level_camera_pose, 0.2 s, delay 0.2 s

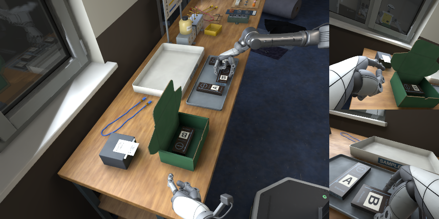R 216 820 1036, -14 92 -37, -93 0 36, 33, tips 13 15 134, 17 83 135, 7 47 73, -11 44 65. L -1 689 348, 21 57 79, 97 0 -25, 0, tips 27 -86 102, 31 -119 131, 5 -43 71, -11 -41 64. Base. Camera 1644, -9 71 70, 99 12 0
R554705509486592463407500536033t500500500i500500500m500500500r500500500 L500672337521557579597500475000t500500500i500500500m500500500r500500500 B500500500

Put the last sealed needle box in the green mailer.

R552699506486592463407500536019t501518497i501483497m500501495r500502496 Lm500500499
